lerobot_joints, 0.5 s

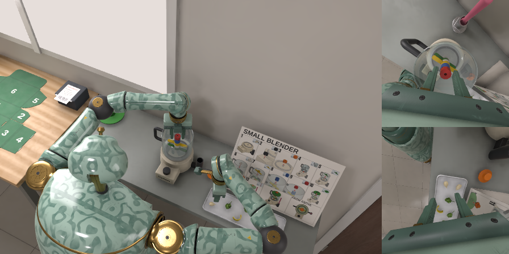R joints 123 72 -103 132 -117 111 -90, 383 -301 120, 1 0 -100, 93 38 0, 45. L joints 118 -2 -92 66 145 -115 -47, 522 -58 189, 1 0 -100, 43 -90 0, 35. Torso joints 251. Base. Camera -243 -409 1318, 58 22 -78, 42 -91 5
{"right_j1.pos": 122.9, "right_j2.pos": 72.5, "right_j3.pos": -103.0, "right_j4.pos": 131.7, "right_j5.pos": -116.9, "right_j6.pos": 111.3, "right_j7.pos": -89.8, "right_grip.pos": 41, "left_j1.pos": 118.4, "left_j2.pos": -2.5, "left_j3.pos": -92.2, "left_j4.pos": 65.7, "left_j5.pos": 144.6, "left_j6.pos": -115.4, "left_j7.pos": -47.5, "left_grip.pos": 32, "t1.pos": 250.9, "forward.pos": 0.0, "left.pos": 0.0, "turn_left.pos": 0.0}

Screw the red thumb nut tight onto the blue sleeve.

{"right_j1.pos": 123.0, "right_j2.pos": 72.5, "right_j3.pos": -103.0, "right_j4.pos": 131.8, "right_j5.pos": -116.9, "right_j6.pos": 111.3, "right_j7.pos": -89.8, "right_grip.pos": 41, "left_j1.pos": 126.6, "left_j2.pos": -3.5, "left_j3.pos": -105.2, "left_j4.pos": 65.9, "left_j5.pos": 152.1, "left_j6.pos": -103.7, "left_j7.pos": 8.6, "left_grip.pos": 32, "t1.pos": 250.6, "forward.pos": 0.0, "left.pos": 0.0, "turn_left.pos": 0.0}
